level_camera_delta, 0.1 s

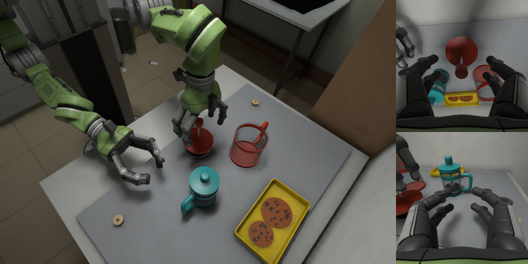R -95 514 255, 82 24 -53, -54 0 -84, 36, tips 18 -26 147, 18 26 147, -18 26 147, -18 -26 147. L 24 477 362, 5 100 -6, 76 0 65, 90, tips 19 53 147, 18 -53 147, -18 -53 147, -18 53 147. Base. Camera 600, 3 81 59, 100 -4 0

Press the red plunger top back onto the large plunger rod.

R500500500500500500499t500500500i500500500m500500500r500501500 L497523504506500505501t500500500i500500500m500500500r500500500 B500500500
